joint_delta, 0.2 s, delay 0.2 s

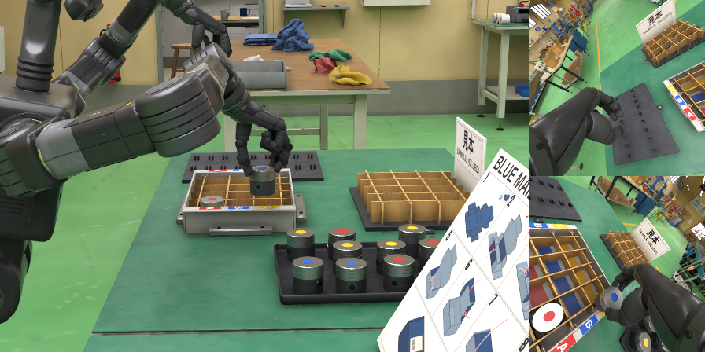R joints 126 43 -92 121 -102 74 -118, 483 -87 116, 3 0 -100, 94 34 3, 41, tips 15 19 125, 24 74 125, 6 74 125, -11 43 56, -22 42 51. L joints 131 69 -69 109 92 -103 39, 441 335 257, 0 0 -100, -100 1 0, 13, tips 15 -32 124, 23 -61 125, 6 -61 125, -10 -40 65, -21 -39 60. Torso joints 149. Base. Camera 233 -1532 486, 17 95 -26, 98 -18 -2

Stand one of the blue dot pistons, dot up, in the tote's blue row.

R489474511529525446440485t501511498i499493499m500495499r500500500l500500500 Lt500499500i500500500m500500500r500500501l500500499 B500500500
